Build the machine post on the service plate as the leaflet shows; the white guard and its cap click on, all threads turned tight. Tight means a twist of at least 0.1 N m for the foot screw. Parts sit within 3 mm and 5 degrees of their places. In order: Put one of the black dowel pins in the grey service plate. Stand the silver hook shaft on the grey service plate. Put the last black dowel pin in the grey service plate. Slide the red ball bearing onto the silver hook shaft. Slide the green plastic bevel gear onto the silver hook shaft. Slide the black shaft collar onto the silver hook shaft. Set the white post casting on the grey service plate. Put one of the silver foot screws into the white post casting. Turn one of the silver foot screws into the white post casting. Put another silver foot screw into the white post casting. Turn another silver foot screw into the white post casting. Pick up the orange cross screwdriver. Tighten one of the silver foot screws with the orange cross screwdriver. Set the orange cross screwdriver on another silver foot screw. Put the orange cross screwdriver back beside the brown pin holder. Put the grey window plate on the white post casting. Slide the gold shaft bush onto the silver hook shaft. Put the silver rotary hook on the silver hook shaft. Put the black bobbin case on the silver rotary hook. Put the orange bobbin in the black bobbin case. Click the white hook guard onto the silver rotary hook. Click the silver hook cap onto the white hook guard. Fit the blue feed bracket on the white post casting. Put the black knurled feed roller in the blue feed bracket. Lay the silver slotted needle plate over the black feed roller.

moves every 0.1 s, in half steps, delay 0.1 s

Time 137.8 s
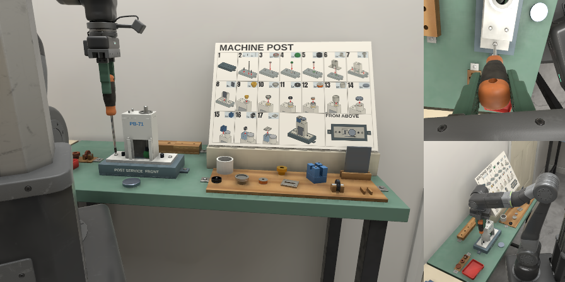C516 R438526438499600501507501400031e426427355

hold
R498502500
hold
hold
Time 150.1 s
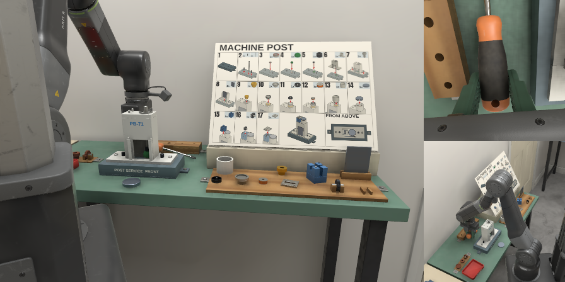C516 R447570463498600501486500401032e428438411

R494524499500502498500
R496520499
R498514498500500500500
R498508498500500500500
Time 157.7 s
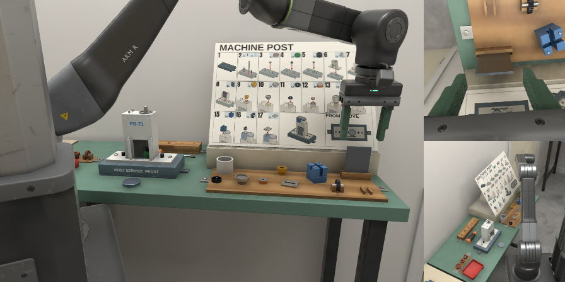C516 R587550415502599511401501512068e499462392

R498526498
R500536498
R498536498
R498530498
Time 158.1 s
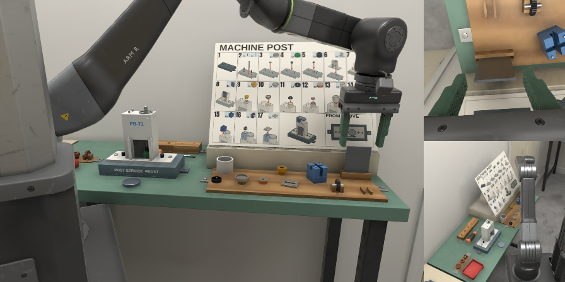C516 R587555415502599511401500512068e501464393

R498518500
hold
R498500500
R498498500500500500476
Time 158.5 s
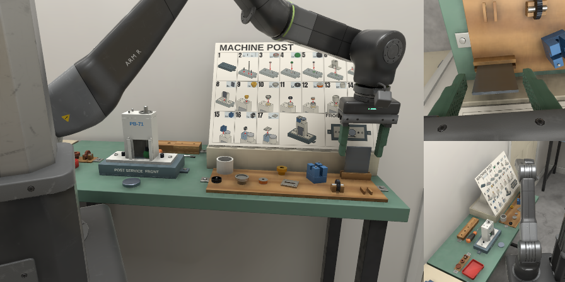C516 R587559415502599511401500512068e501464393

hold
hold
hold
hold
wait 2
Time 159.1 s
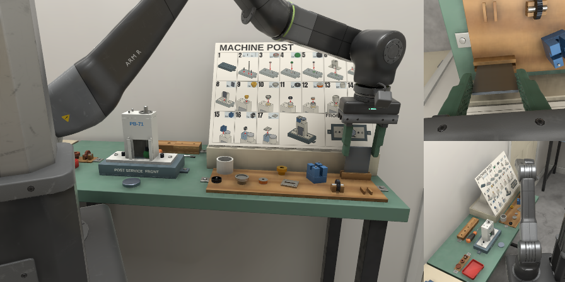C516 R587559415502599511401500512053e502465393

hold
R496488501
R496476501
R496468501
R494468501
R484468503
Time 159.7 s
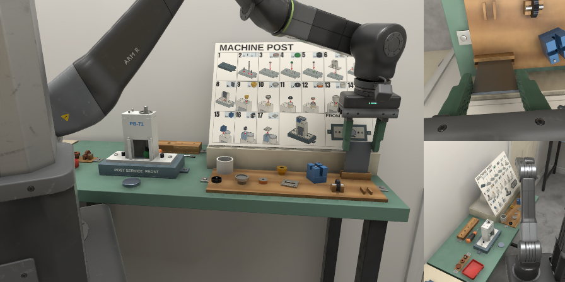C516 R587554415502599511401500512053e500462392

R470468503
R452470504
R440474504
R434476505
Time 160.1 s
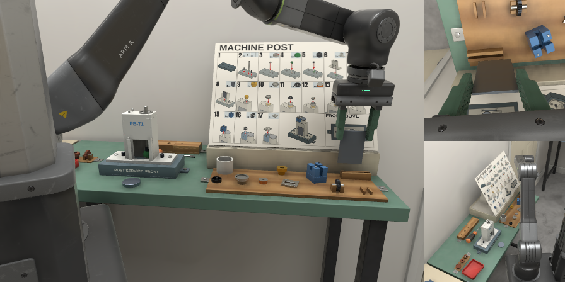C516 R580548416502599511401501512053e492455391

R432478505
R432480505
R430480508
R430480508
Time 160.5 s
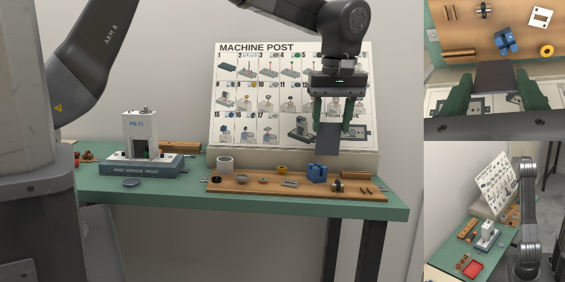C516 R566544417502599511401501512053e481446389

R432480505
R432480505
R432480505
R430480506
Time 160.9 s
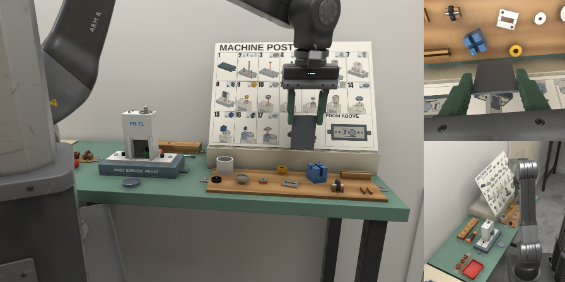C516 R551540418502599511401501512053e469439387

R430480506
R432480505
R432480505
R432480505
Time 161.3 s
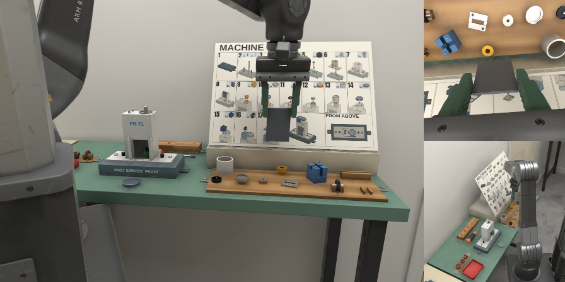C516 R537536420502599511401501512053e457434383

R430480506
R430480506
R432480505
R432480503
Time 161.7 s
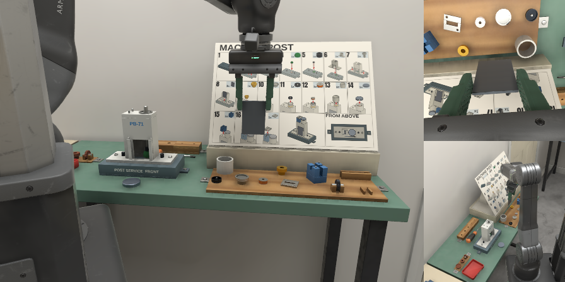C516 R523532421502599511401501512053e446430378

R432480503
R432480505500500502500
R432480505
R432480505
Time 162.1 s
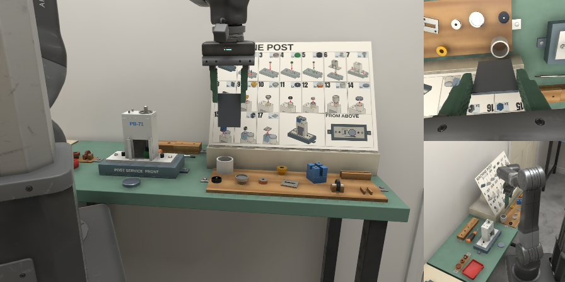C516 R508528422501599511401500512053e435428372

R430480506
R430480506
R432480505
R432480505
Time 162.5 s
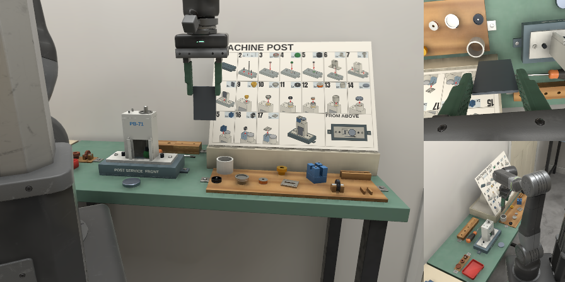C516 R494524423502599511401500512053e426427364

R432480505
R432480505
R432480505
R432480505
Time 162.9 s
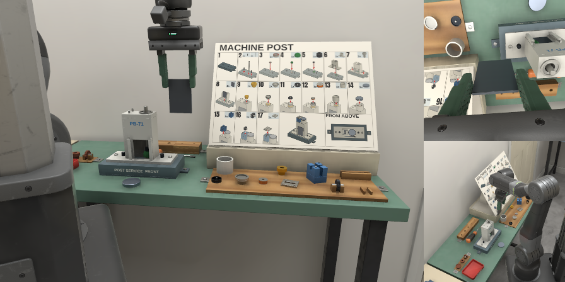C516 R480520425502599511401500512053e420428354

R432480507
R440484518
R448490529
R454502528
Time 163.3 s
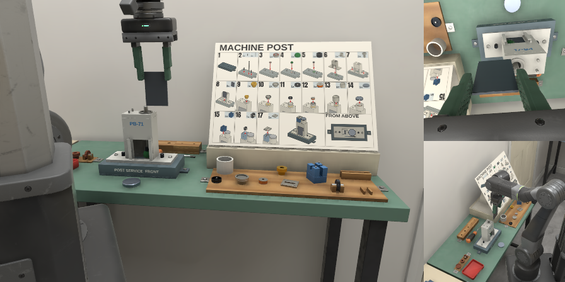C516 R466516428502599511401500512053e420429347

R459516519
R468530505
R479536495
R488534488
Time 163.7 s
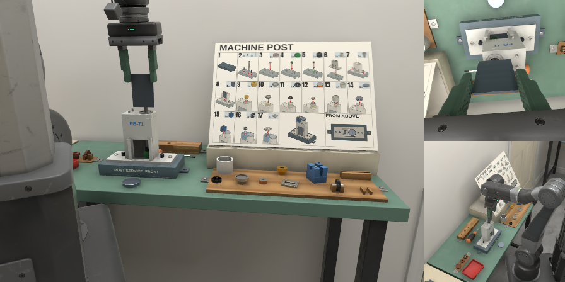C516 R459520431501599510401500512053e421429346

R492530487
R491540485
R492548487
R492548491
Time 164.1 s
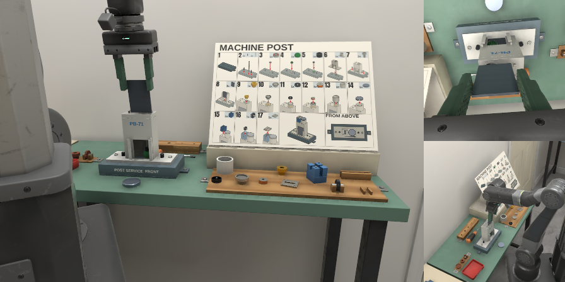C516 R457524428502599513401501512054e421429344

R492554491
R495552497
R502488512502500500500
hold
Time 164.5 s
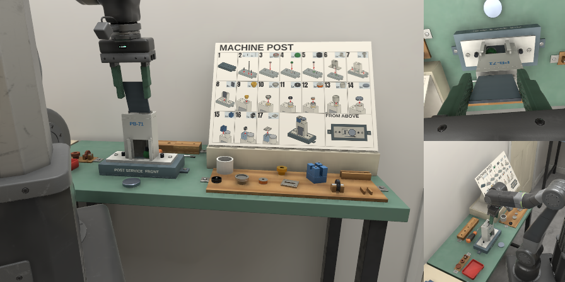C516 R456528426503599512401501512054e421429343

R503486504502500502500
R500500500
hold
R504498499
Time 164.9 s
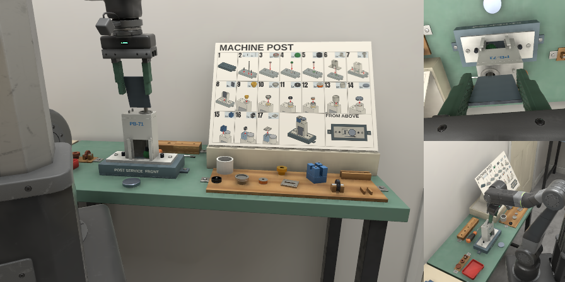C516 R457525428502599514401500512053e421429343

R515496493
R529494489
R546492484
R566492481498500498500
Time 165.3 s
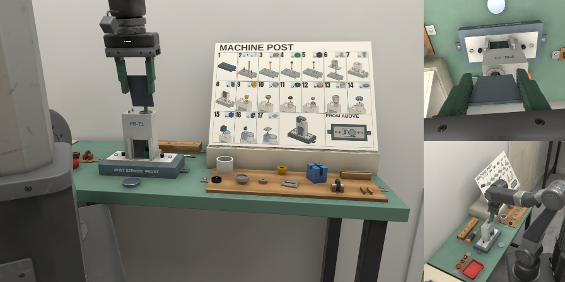C516 R461524426502599514401500512053e419429344

R586496479496500499500
R600504481496500499500
R607510484494500499500
R609512486494500499500
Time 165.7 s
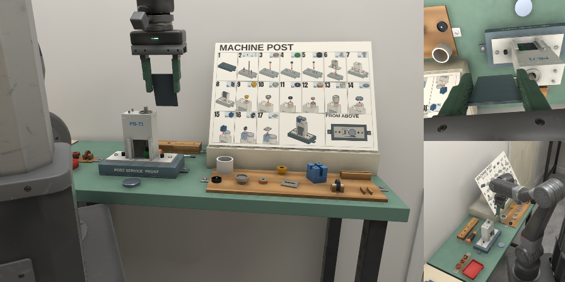C516 R480524422502599512401500512053e421427357

R609512488492500499500
R610514490492500499500
R610516490492500499500
R610518490492500499500
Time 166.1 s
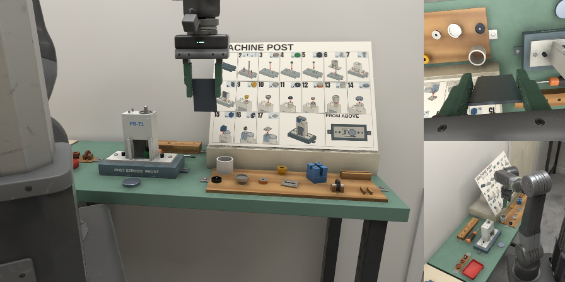C516 R503526419501600506401500512053e435428372

R608518492492500499500
R607520494492500499500
R607520494492500499500
R606520492490500500500
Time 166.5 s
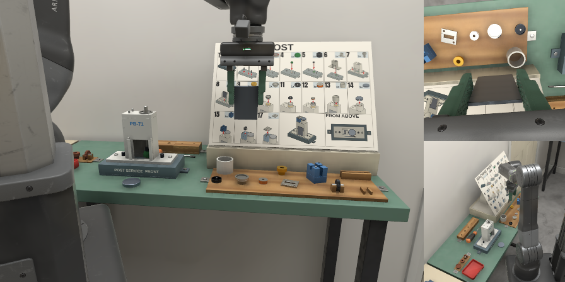C516 R527531417500600500401500512053e453433383

R607520494490500500500
R607522494492498499500
R605522494494498499500
R604520492492500499500
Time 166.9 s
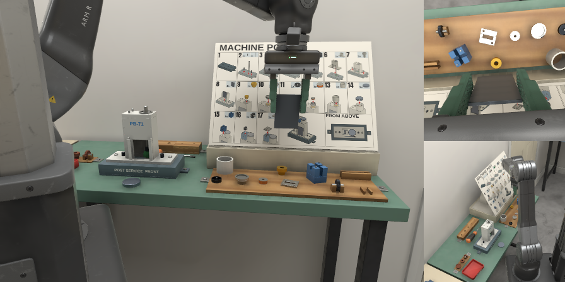C516 R550535415499600494401500511053e473442391

R605520494492500499500
R605524494494500501500
R603530495494500501500
R593540496494500499500
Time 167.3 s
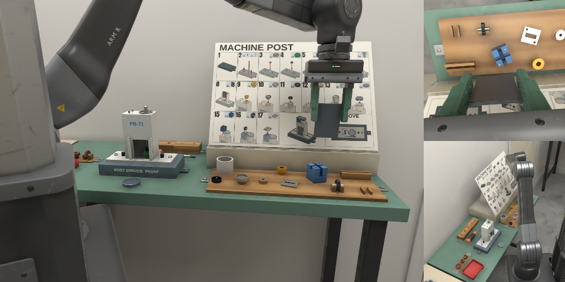C516 R573540414498599488401499511053e492457396

R567556501
R541564503498500498500
R521554505
R509536503
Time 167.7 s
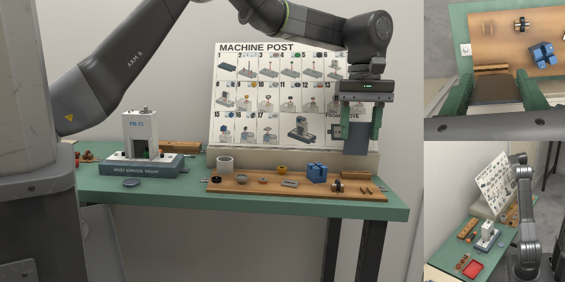C516 R586553414498599485401499511053e502469400

R500516502
hold
hold
hold
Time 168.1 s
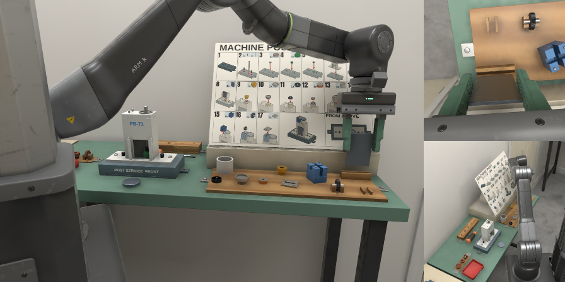C516 R587556414498599486401500511053e503470400

hold
R496502499
R496508499498500500500
R498510498
R498508500
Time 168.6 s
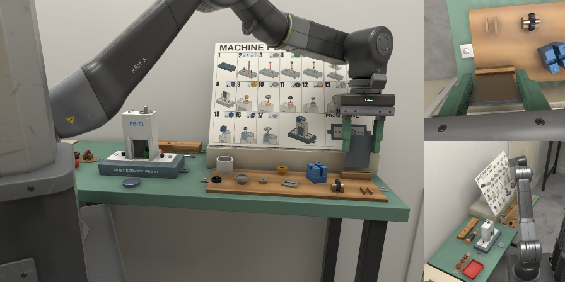C516 R587558414498599485401499511053e503470400

R496508501
R496508501
R498510500
R498510500
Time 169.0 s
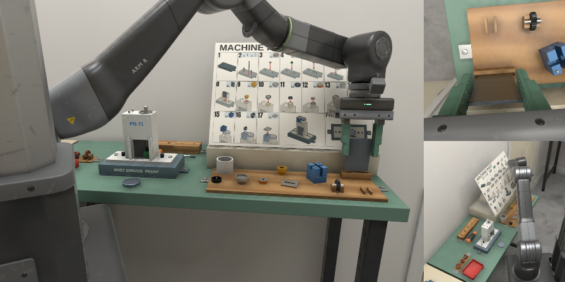C516 R587560414498599485401499511053e504471401

R498510498
R498512500
R498516500
R498498500
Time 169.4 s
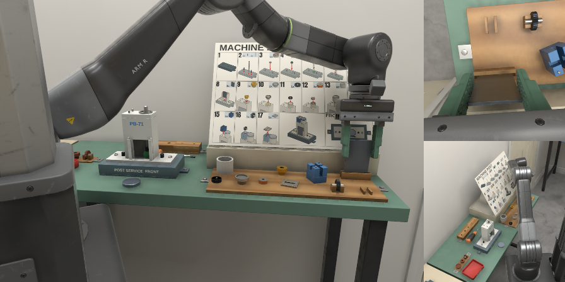C516 R587560414498599485401500511053e504471401

hold
hold
hold
hold
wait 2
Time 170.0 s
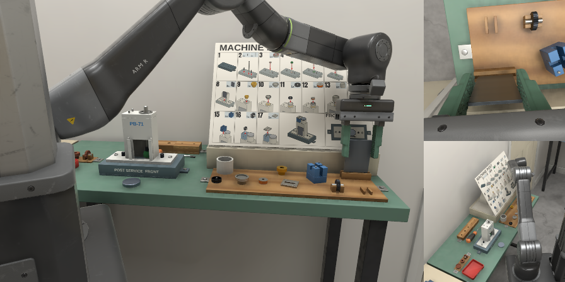C516 R587560414498599485401499511053e504471401

R498498498
R498500498
R498504498
R498506498
R498508498
R498508500
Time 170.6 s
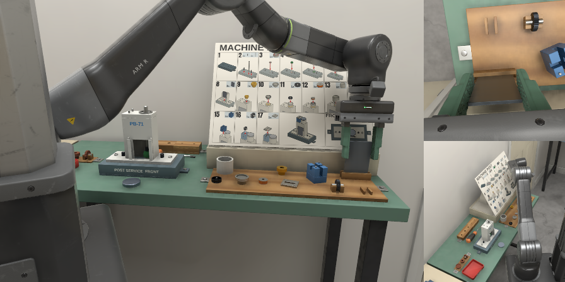C516 R587561414498599485401499511053e504471400

R496508501
R496508501
R498508500
R500506500
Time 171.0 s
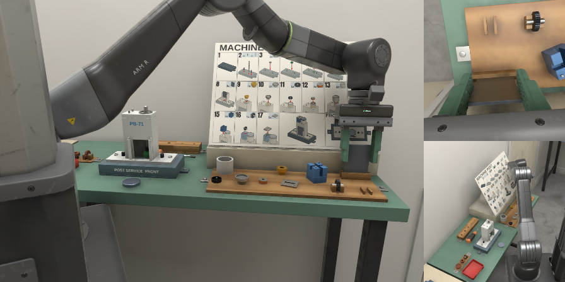C516 R587563414498599485401499511053e504472401

hold
hold
R498500500500500500511
hold
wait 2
